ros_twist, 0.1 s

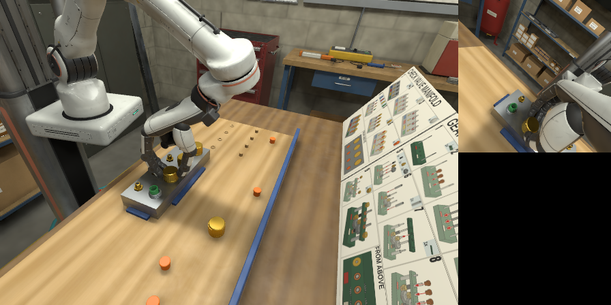R 501 -301 78, -1 -2 -100, -100 2 1, 29, tips 21 41 176, 34 91 178, 9 91 178, -15 61 79, -31 60 72. Base. Camera 694 -722 454, -10 81 -58, 99 16 6

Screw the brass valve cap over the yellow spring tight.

twist: {linear: {x: 0.001, y: -0.005, z: -0.001}, angular: {x: -0.03, y: 0.03, z: -1.93}}
gripper: {position: 0.014}
thumb: {thumb_x: 0.000, thumb_y: 0.000, thumb_z: 0.000}
index: {index_x: 0.000, index_y: 0.000, index_z: 0.000}
middle: {middle_x: 0.000, middle_y: 0.000, middle_z: 0.000}
ring: {ring_x: 0.000, ring_y: 0.000, ring_z: 0.000}
little: {little_x: 0.000, little_y: 0.000, little_z: 0.000}
cmd_vel: {linear: {x: 0.000, y: 0.000}, angular: {z: 0.00}}
